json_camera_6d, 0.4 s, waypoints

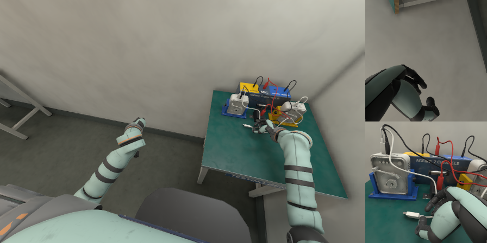R 348 27 648, -52 16 84, 55 -69 47, 5, tips 14 27 90, 15 52 91, 6 36 62. L -234 10 615, -72 -7 69, -59 58 -56, 12, tips 14 -22 90, 14 -57 92, 5 -36 62. Base. Head 14 49. Camera 1380, -2 -58 -81
{"right": {"position": [0.348, 0.027, 0.648], "rotation": [-0.656, -0.706, -0.267, 0.550, -0.689, 0.472], "gripper": 0.005, "thumb": [0.014, 0.027, 0.090], "index": [0.015, 0.052, 0.091], "middle": [0.006, 0.036, 0.062]}, "left": {"position": [-0.234, 0.010, 0.615], "rotation": [0.362, 0.813, 0.456, -0.592, 0.579, -0.561], "gripper": 0.012, "thumb": [0.014, -0.022, 0.090], "index": [0.014, -0.057, 0.092], "middle": [0.005, -0.036, 0.062]}, "base": [0.000, 0.000, 0.000], "head": [0.239, 0.850]}

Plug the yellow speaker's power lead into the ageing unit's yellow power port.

{"right": {"position": [0.349, 0.032, 0.661], "rotation": [-0.685, -0.659, -0.310, 0.466, -0.723, 0.510], "gripper": 0.005, "thumb": [0.015, 0.027, 0.091], "index": [0.014, 0.052, 0.091], "middle": [0.006, 0.037, 0.062]}, "left": {"position": [-0.234, 0.010, 0.615], "rotation": [0.362, 0.813, 0.456, -0.592, 0.579, -0.561], "gripper": 0.012, "thumb": [0.014, -0.022, 0.090], "index": [0.014, -0.057, 0.092], "middle": [0.005, -0.036, 0.062]}, "base": [0.000, 0.000, 0.000], "head": [0.238, 0.850]}
